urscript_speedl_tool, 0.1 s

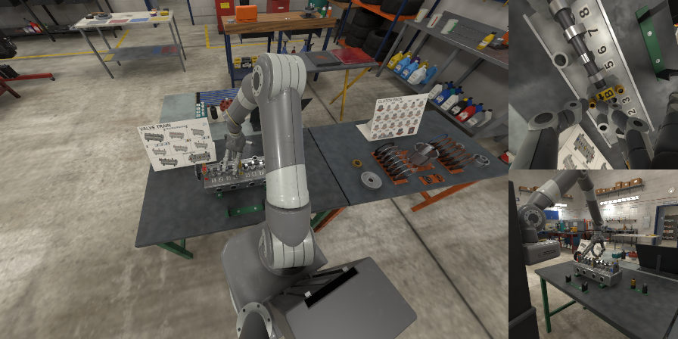R -90 755 618, 0 100 0, -35 0 -94, 10, tips 0 -19 176, 30 124 157, 0 14 178, -30 124 157. Base. Head -26 55. Camera 959, 0 82 58, 100 0 0

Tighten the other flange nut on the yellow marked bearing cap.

speedl(in_tool([-0.004, 0.001, -0.001, -0.01, 0.00, 1.67]), a=5)
rq_move(255)
set_thumb([0.000, 0.016, -0.007])
set_index([0.000, -0.016, 0.016])
set_middle([0.000, -0.020, -0.006])
set_ring([0.000, -0.017, 0.011])
set_base([0.000, 0.000, 0.00])
set_head([0.00, 0.00])
